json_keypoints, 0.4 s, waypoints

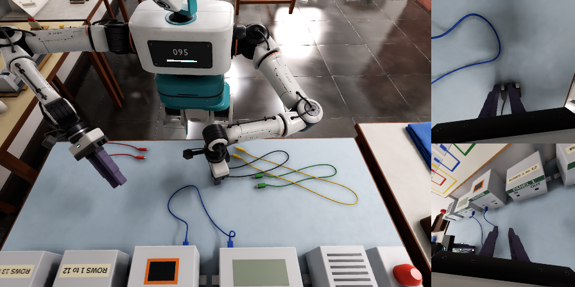R 512 -169 920, 50 55 -67, 0 -77 -64, 30. L 420 130 795, 0 0 -100, -93 -38 0, 25. Base. Camera 781 160 1544, -57 -5 -82, -7 100 -1
{"right": {"points": [451.9, -235.3, 1000.2, 511.6, -149.7, 936.0, 511.6, -188.0, 904.2]}, "left": {"points": [420.1, 129.3, 914.7, 399.4, 121.3, 794.7, 440.9, 138.1, 794.8]}, "base": [0.0, 0.0, 0.000]}

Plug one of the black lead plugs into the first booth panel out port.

{"right": {"points": [451.9, -235.3, 1000.2, 511.7, -149.7, 936.0, 511.6, -188.0, 904.2]}, "left": {"points": [420.4, 129.3, 914.8, 411.3, 125.7, 794.8, 429.8, 133.2, 794.9]}}
